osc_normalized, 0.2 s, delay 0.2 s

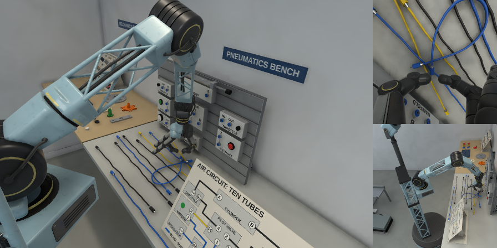R 718 -173 65, -1 2 -100, -31 95 2, 14, tips 0 -20 158, 30 125 157, 0 17 160, -30 124 158. Base. Camera -202 -471 769, 84 25 -49, 31 -95 5

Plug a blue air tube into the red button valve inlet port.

[-0.025, -0.020, -0.108, 0.010, 0.001, 0.014, 0.83, 0.000, 0.000, 0.000, 0.000, 0.000, 0.000, 0.000, 0.000, 0.000, 0.000, 0.000, 0.000, 0.000, 0.000, 0.000]
